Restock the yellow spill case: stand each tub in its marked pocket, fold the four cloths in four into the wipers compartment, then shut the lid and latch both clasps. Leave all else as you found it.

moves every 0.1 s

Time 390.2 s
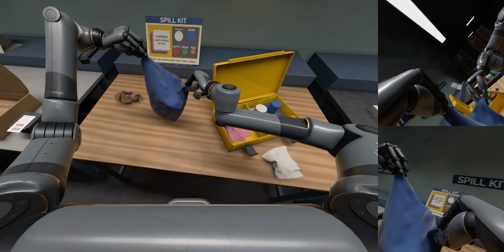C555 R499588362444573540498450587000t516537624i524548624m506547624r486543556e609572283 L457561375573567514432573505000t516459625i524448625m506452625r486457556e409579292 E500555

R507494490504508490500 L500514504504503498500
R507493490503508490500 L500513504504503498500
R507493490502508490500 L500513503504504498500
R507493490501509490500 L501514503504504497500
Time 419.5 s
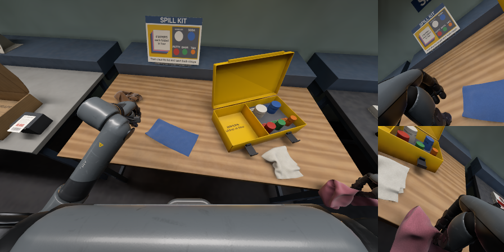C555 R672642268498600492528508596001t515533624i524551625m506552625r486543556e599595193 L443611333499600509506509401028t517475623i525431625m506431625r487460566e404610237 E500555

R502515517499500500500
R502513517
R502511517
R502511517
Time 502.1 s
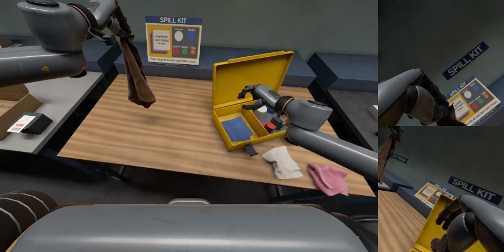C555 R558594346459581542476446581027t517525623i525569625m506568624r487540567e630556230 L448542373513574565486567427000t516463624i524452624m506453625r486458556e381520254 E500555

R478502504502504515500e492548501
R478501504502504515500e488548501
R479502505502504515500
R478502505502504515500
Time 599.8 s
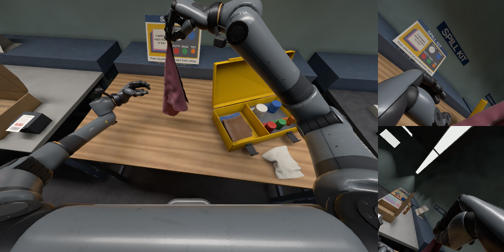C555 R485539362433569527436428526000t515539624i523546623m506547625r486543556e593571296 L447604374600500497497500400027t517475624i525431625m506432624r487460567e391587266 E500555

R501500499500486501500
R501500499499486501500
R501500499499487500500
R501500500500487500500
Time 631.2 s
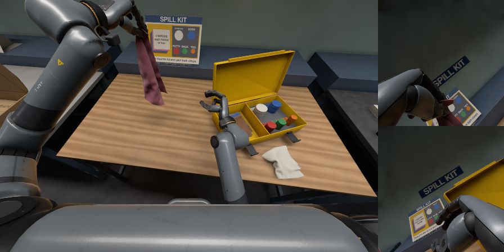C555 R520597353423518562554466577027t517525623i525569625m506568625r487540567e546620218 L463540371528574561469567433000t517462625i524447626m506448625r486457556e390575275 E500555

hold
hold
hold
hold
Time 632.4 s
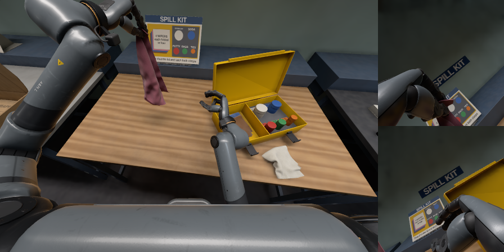C555 R520597353423518562554466577027t517525623i525569625m506568625r487540567e546620218 L463540371528574561469567433000t517462625i524447626m506448625r486457556e390575275 E500555

hold
hold
hold
hold
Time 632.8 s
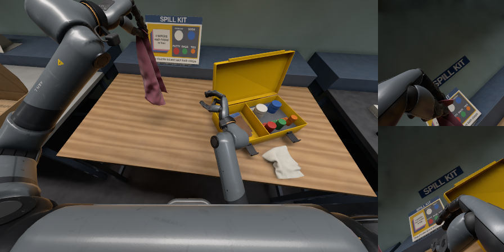C555 R520597353423518562554466577027t517525623i525569625m506568625r487540567e546620218 L463540371528574561469567433000t517462625i524447626m506448625r486457556e390575275 E500555

hold
hold
hold
hold
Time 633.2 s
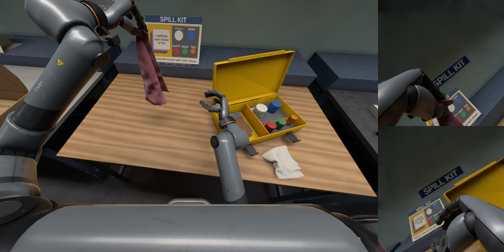C555 R520597353423518562554466577027t517525623i525569625m506568625r487540567e546620218 L463540371528574561469567433000t517462625i524447626m506448625r486457556e390575275 E500555

hold
hold
hold
hold
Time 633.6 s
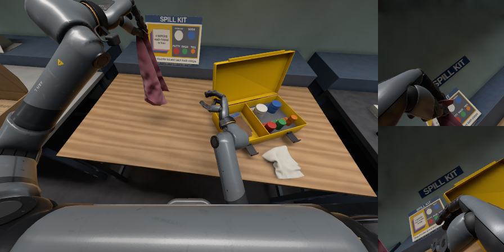C555 R520597353423518562554466577027t517525623i525569625m506568625r487540567e546620218 L463540371528574561469567433000t517462625i524447626m506448625r486457556e390575275 E500555

hold
hold
hold
hold
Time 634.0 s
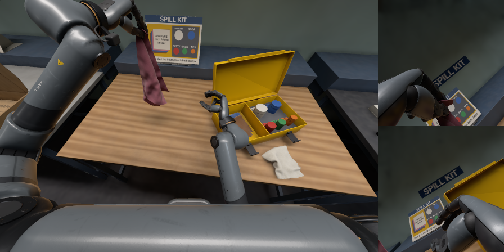C555 R520597353423518562554466577027t517525623i525569625m506568625r487540567e546620218 L463540371528574561469567433000t517462625i524447626m506448625r486457556e390575275 E500555

hold
hold
hold
hold
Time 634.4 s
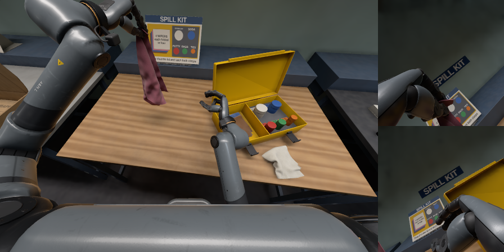C555 R520597353423518562554466577027t517525623i525569625m506568625r487540567e546620218 L463540371528574561469567433000t517462625i524447626m506448625r486457556e390575275 E500555

hold
hold
hold
hold
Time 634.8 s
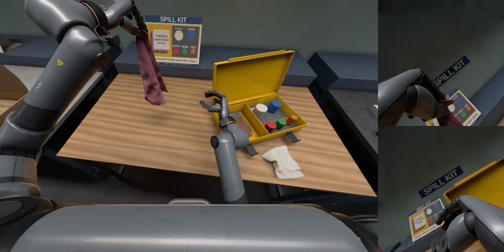C555 R520597353423518562554466577027t517525623i525569625m506568625r487540567e546620218 L463540371528574561469567433000t517462625i524447626m506448625r486457556e390575275 E500555

hold
hold
hold
hold
hold
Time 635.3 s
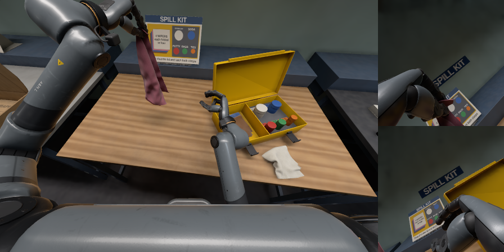C555 R520597353423518562554466577027t517525623i525569625m506568625r487540567e546620218 L463540371528574561469567433000t517462625i524447626m506448625r486457556e390575275 E500555

Re507501501
Re517503502
Re522503504
Re522502504
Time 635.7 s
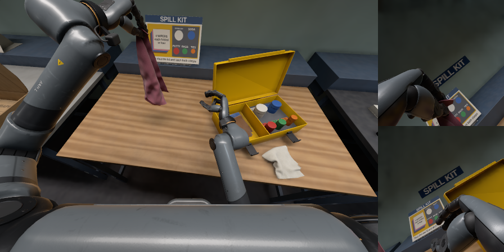C555 R520597353423518562554466577027t517525623i525569625m506568625r487540567e552621219 L463540371528574561469567433000t517462625i524447626m506448625r486457556e390575275 E500555

R500500500e521501504
Re520501505
Re519501505
Re518500505
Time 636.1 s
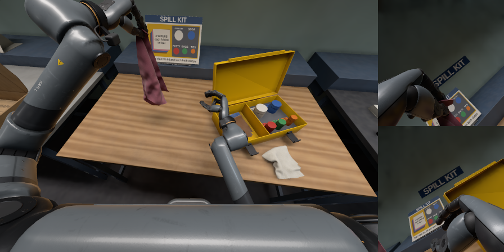C555 R520597353423518562554466577027t517525623i525569625m506568625r487540567e561622221 L463540371528574561469567433000t517462625i524447626m506448625r486457556e390575275 E500555

Re518499505
Re518499506
Re519498506
Re520497507
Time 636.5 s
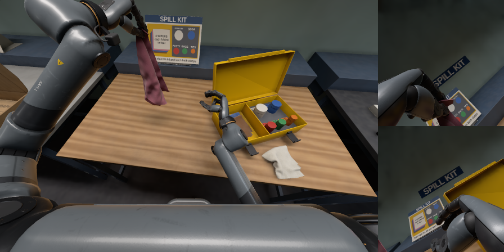C555 R520597353423518562554466577027t517525623i525569625m506568625r487540567e569621223 L463540371528574561469567433000t517462625i524447626m506448625r486457556e390575275 E500555

Re522496508
R498500501500500501500t500498500i500502500m500503500e518497509
R494500503499499502500
R488500505498498503500m500502500
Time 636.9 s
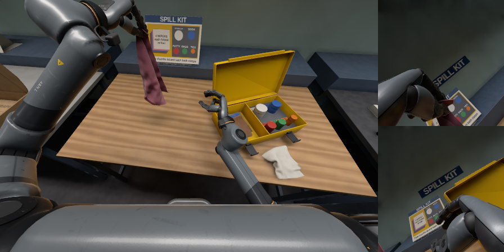C555 R518597353423517561554467578030t516523623i526570625m506570625r487540567e576620227 L463540371528574561469567433000t517462625i524447626m506448625r486457556e390575275 E500555

R482501507497498505500
R476502509496497506500
R471502511495496507500e496502524
R468503513494495508500
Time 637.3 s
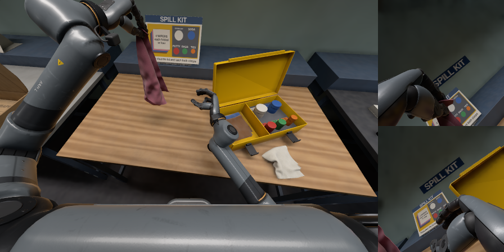C555 R508598357419514556553477582031t516523623i526570625m506571625r487540567e574621234 L463540371528574561469567433000t517462625i524447626m506448625r486457556e390575275 E500555

R468503513494496508500 L500500500
R467502513494496508500
R467502512494496508500
R470502511494496507500e487498521
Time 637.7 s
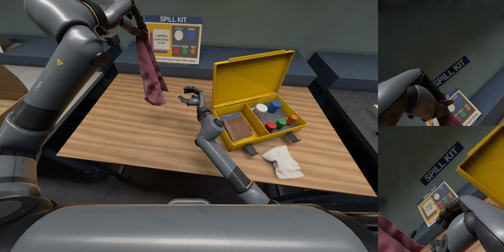C555 R493599362414508550549491587031t516523623i526571625m506571625r487540567e566622244 L463540371528574561469567433000t517462625i524447626m506448625r486457556e390575275 E500555

R475502510495496506500e489498518
R481502508497497505500e490498513
R486501505498498503500e492499508
R492500502498499502500e495499505
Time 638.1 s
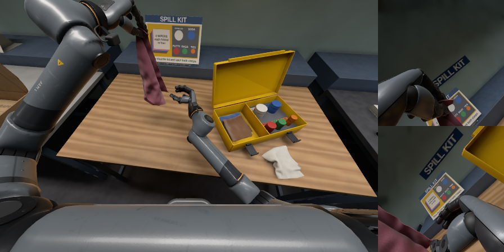C555 R485600365411504546546498589031t516523623i526571625m506571625r487540567e562621250 L463540371528574561469567433000t517462625i524447626m506448625r486457556e390575275 E500555

R497500500
R500499500500500500500
hold
hold
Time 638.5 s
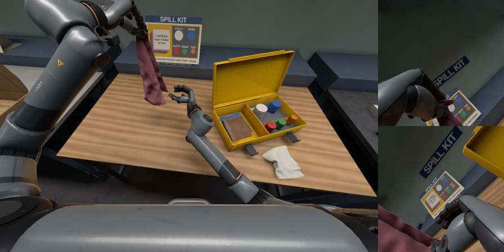C555 R483600366411504545545500589031t516523623i526571625m506571625r487540567e561621250 L463540371528574561469567433000t517462625i524447626m506448625r486457556e390575275 E500555

R500500500
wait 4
R497500502
R493500504
R490500505
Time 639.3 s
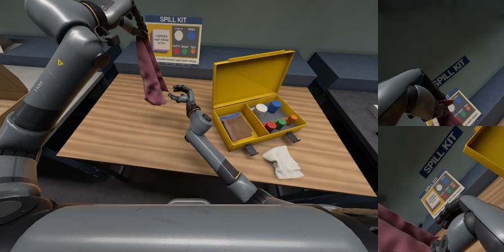C555 R482600367411504545545500589031t516523623i526571625m506571625r487540567e559621251 L463540371528574561469567433000t517462625i524447626m506448625r486457556e390575275 E500555

R489500506
R489500507
R490500507
R490500507
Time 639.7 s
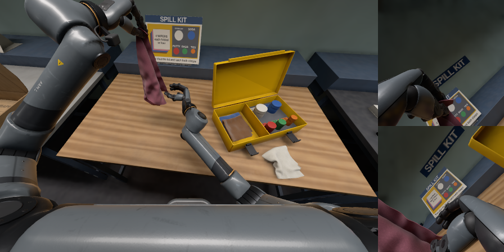C555 R477600370411504545545500589031t516523623i526571625m506571625r487540567e554620253 L463540371528574561469567433000t517462625i524447626m506448625r486457556e390575275 E500555

R489500506
R490500505
R493499504
R497499503
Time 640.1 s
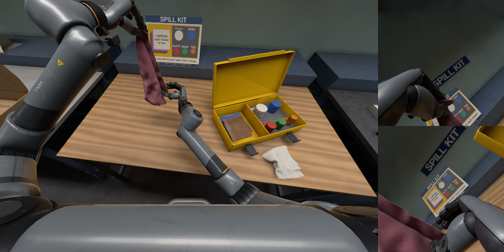C555 R474600372411504545545500589031t516523623i526571625m506571625r487540567e550619255 L463541371528574561469567433000t517462625i524447626m506448625r486457556e390575275 E500555

R499500501
hold
hold
hold
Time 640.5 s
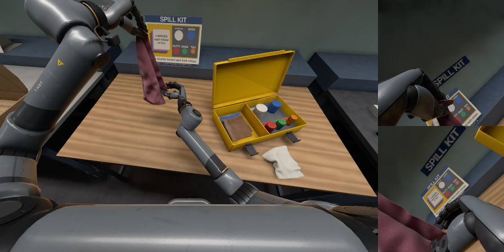C555 R473600372411504545545500589031t516523623i526571625m506571625r487540567e549619255 L463540371528574561469567433000t517462625i524447626m506448625r486457556e390575275 E500555

hold
hold
hold
hold
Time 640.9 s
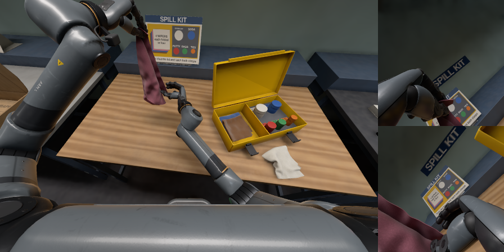C555 R473600372411504545545500589031t516523623i526571625m506571625r487540567e549619255 L463540371528574561469567433000t517462625i524447626m506448625r486457556e390575275 E500555

hold
hold
Rt500505500i500495500m500494500
hold
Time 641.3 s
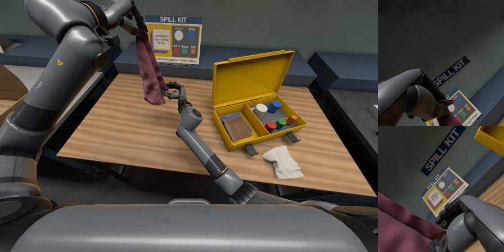C555 R473600372411504545545500589031t516523623i526570625m506571625r487540567e549619255 L463540371528574561469567433000t517462625i524447626m506448625r486457556e390575275 E500555

Rt500505500i500495500m500494500
Rt500504500i500495500m500494500
Rt500504500i500495500m500494500
Rt500504500i499495500m500494500
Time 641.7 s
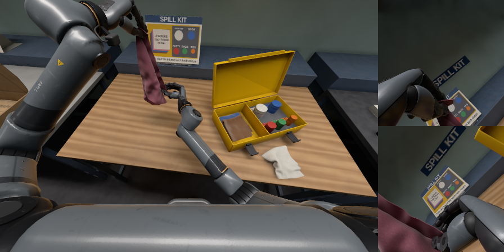C555 R473600372411504545545500589015t517530624i525562625m506561625r487540567e549619255 L463540371528574561469567433000t517462625i524447626m506448625r486457556e390575275 E500555

Rt500504500i499495500m500494499
Rt500504500i499494500m500494499
Rt500504500i499494500m500494500
Rt500504500i499494500
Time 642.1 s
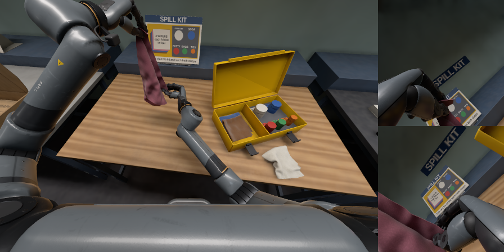C555 R473600372411504545545500589003t517535624i524556625m506554625r487540567e549619255 L463540371528574561469567433000t517462625i524447626m506448625r486457556e390575275 E500555

Rt500505500i499494499m500495500
Rt500505500i499493499m500495500
Rt500506500
Rt501506498i500496499m500496498
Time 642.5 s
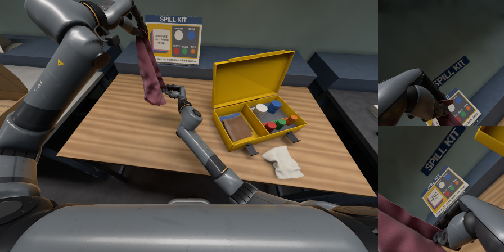C555 R473600372411504545545500589000t516536625i524552625m506551626r487540567e549619255 L463540371528574561469567433000t517462625i524447626m506448625r486457556e390575275 E500555

Rt501514496i499492498m500492496r500501498
Rt502520493i499489496m500489494r500500497
Rt502522492i499488495m500489494r500500497
Rr500500497
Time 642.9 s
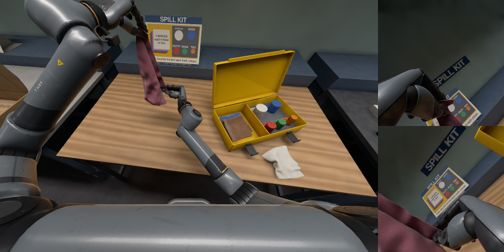C555 R473600372411504545545500589000t517537624i524551625m506549625r487540564e549619255 L463540371528574561469567433000t517462625i524447626m506448625r486457556e390575275 E500555

Rr500500497
Rr500500497
Rr500500497
Rr500500497
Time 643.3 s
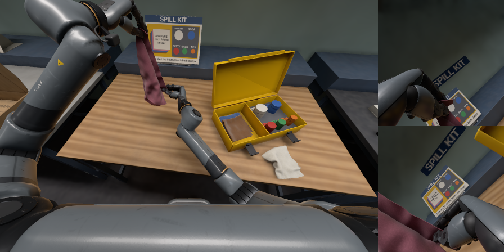C555 R473600372411504545545500589000t517538624i524551625m506549625r487540560e549619255 L463540371528574561469567433000t517462625i524447626m506448625r486457556e390575275 E500555

hold
Rr500501498
hold
Rr500501499
Rr500501499
Rr500501499
Rr500501499
R501499499500500499500 L500500500499500500500
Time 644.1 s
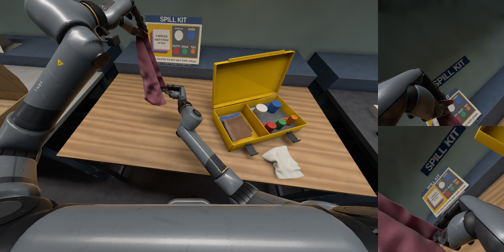C555 R473600372411504545545500589000t517538624i524551625m506549625r487542557e549619255 L463540371528574561469567433000t517462625i524447626m506448625r486457556e390575275 E500555

R503497499500500497500e513499507 L500501501498501499500
R506495498500500495500e522498511 L500503501497502499500
R509493497499500493500e529496514 L500504502496502498500
R511492496499500491500e532494516 L499505502494503497500
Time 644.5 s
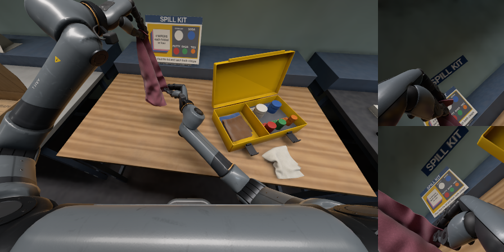C555 R475598372411509545545498589000t517538624i524551625m506549625r486543556e558619259 L463542371530576558469565431000t517462625i524447626m506448625r486457556e390575275 E500555

R512491496499500489500 L499506503493504497500
R512490495498500488500 L498507504492504497500
R512489495498500488500 L498508504492504497500
R512490495499501488500 L498508503492504497500
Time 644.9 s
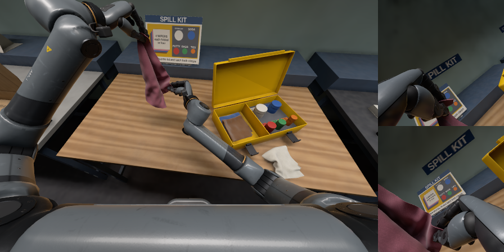C555 R481594370415526545545492589000t517538624i524551625m506549625r486543556e570614266 L462545373537580547468558425000t517462625i524447626m506448625r486457556e389573275 E500555

R512490495499501488500 L498508503492504496500
R512490495499500488500e521486515 L498508503492504496500
R512490495499500488500 L499508504492504497500
R513490496498500488500 L499508504492504497500
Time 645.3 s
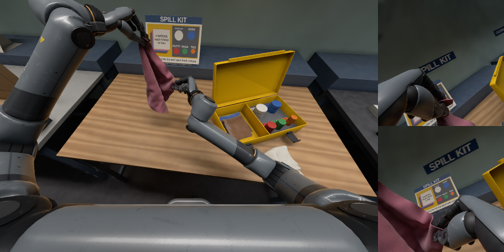C555 R486591368421541546543485589000t517538624i524551625m506549625r486543556e579609272 L462549374544583534466551421000t517462625i524447626m506448625r486457556e390572277 E500555

R512490495498500488500 L499509504492504497500
R512490495499500488500 L498510503492504496500
R511491494499500488500 L498511503492504496500
R511491494499500488500 L498511503492504497500
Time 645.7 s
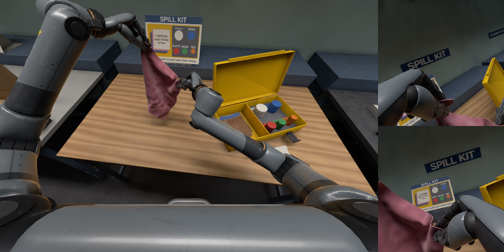C555 R492587365430555545540479589000t517538624i524551625m506549625r486543556e584604276 L461553375551584521464543417000t517462625i524447626m506448625r486457556e391572278 E500555

R511492493498500488500 L499512503492504497500
R511493492498501488500e510486510 L499514503492504497500
R510494492499501488500 L499514503492504496500
R509494491499500488500 L499514502492504496500
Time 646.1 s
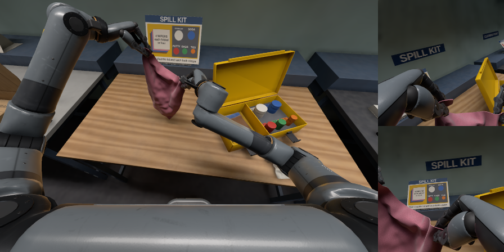C555 R497585362441568544537474589000t517538624i524551625m506549625r486543556e588599280 L461559376556583508461535415000t517462625i524447626m506448625r486457556e393573280 E500555

R509495490499500488500 L498515502492504497500
R509496489498500488500 L499515503492504497500
R509496489498500488500 L499515503492504496500
R509496490499500488500 L499515502492504496500
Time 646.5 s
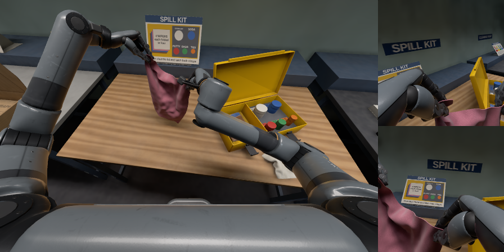C555 R501584358453577543533470590000t517538624i524551625m506549625r486543556e590595283 L461565377560580496458528414000t517462625i524447626m506448626r486457556e396575283 E500555

R509497490499501488500 L499515502492504497500
R509496489498501488500 L499516502492504497500
R509496490498500488500e503488509 L499515503492504497500
R508496490499500488500e503488509 L499515503492504497500
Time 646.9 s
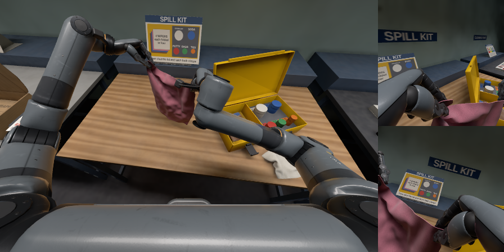C555 R506582353470586542527466590000t517538624i524551625m506549625r486543556e592591286 L460572378564575482453519414000t517462625i524447626m506448626r486457556e399576285 E500555

R509497490499500488500e501490507 L499515503492504497500
R508496490498500489500e501491507 L499515502492504497500
R507497490498501490500 L499512502493503497500
R506497492499501491500 L499510502495502498500
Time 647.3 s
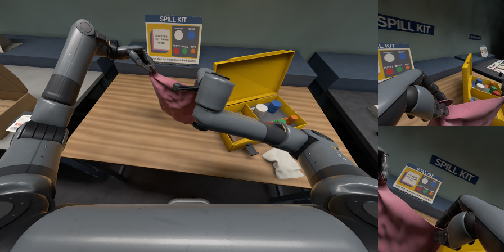C555 R510581348484590540521463591000t517538624i524551625m506549625r486543556e592587288 L460578378566569470449511415000t517462625i524447626m506448626r486457556e402576288 E500555

R505498494499500493500 L499507501497502499500
R503499497499500496500 L500504500498501499500
hold
R501500499
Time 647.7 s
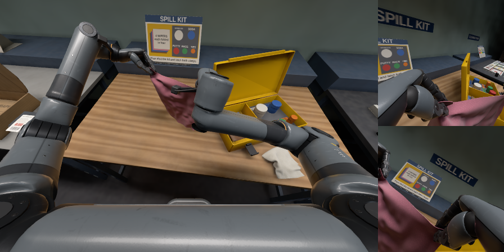C555 R511580347491591539519463591000t517538624i524551625m506549625r486543556e592585290 L460580378566567466448509415000t516461625i524447626m506448626r486457556e403576289 E500555

hold
hold
hold
hold
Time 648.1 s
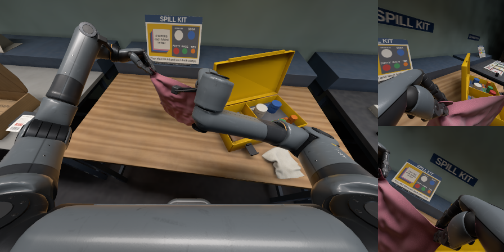C555 R511580347491591539519463591000t517538624i524551625m506549625r486543556e592585289 L460580378566567466448509415000t516461625i524447626m506448626r486457556e403576289 E500555

hold
R499504499501499500500 L499504499501500500500
R499510498 L499510499
R499517497501499499500 L499517498502500500500
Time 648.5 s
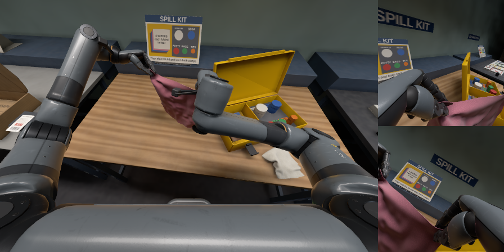C555 R511582347490591540518462591000t517538624i524551625m506549625r486543556e593586288 L459582378566567467448510415000t516461625i524447626m506448626r486457556e403577289 E500555

R498522496502498499500 L498521496503500500500
R497524495502498500500 L497523494504500500500
R496523492501498500500e506505490 L495523492504500500500
R493520487501498500500 L492520488503500499500
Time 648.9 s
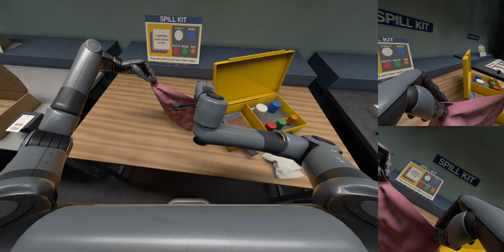C555 R510592344490590542516460590000t517538624i524551625m506549625r486543556e595589284 L458592376566569470448514416000t516461625i524447626m506448626r486457556e402583284 E500555

R490517483 L490517484503500499500
R488515481500498500500 L488515481503500499500
R488513481 L487513480502500498500
R489513481499499500500 L488513481502500498500
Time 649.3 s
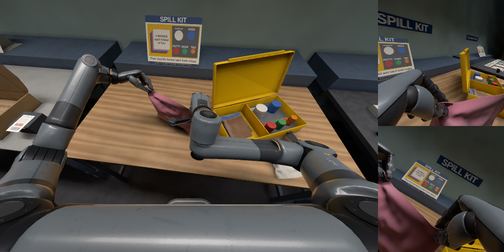C555 R506599338489590542513459590000t517538624i524551625m506549625r486543556e593593282 L454599369568569473449518416000t516461625i524447626m506448626r486457556e398588275 E500555

R489515481499499500500 L489515482502500499500
R489515482498499500500e494507499 L489515482
R490515483498499500500 L489516482501500500500
R489516483498499500500 L489516483
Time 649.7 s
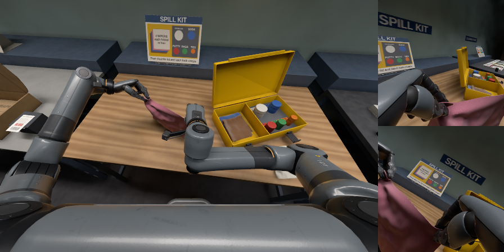C555 R500606329488591540512461591000t517538624i524551625m506549625r486543556e590596281 L449606360569569476449521416000t516461625i524447626m506448626r486457556e394592265 E500555

R489517483497500500500 L489517483501501499500
R490517484497500500500 L489517483
R490517484497500500500 L490518483501500500500
R490517483497500500500 L490517484
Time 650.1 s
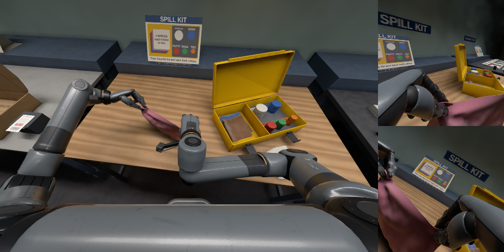C555 R496613322488592537512465593000t517538624i524551625m506549625r486543556e586601279 L444613353569568477449523417000t516461625i524447626m506448626r486457556e393595257 E500555

R490517483497500499500e491507497 L490517484501500500500
R490517483497500499500e491506498 L490517483501500500500
R490517484497500500500 L490517483501500500500
R490517484497499500500 L490517483e496501483
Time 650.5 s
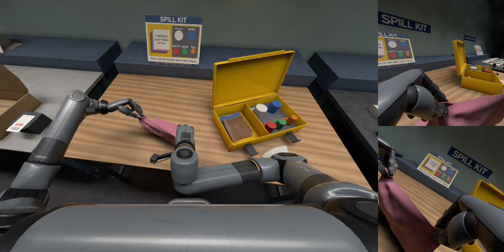C555 R491621314489594533512468594000t517538624i524551625m506549625r486543556e582604277 L440621346569569478450524417000t516461625i524447626m506448626r486457556e392597249 E500555

R490517484497499500500 L490517483501500500500
R490517483497500500500 L489517484
R490516483497500500500 L489517484501500500500
R490516484497500500500 L490517484
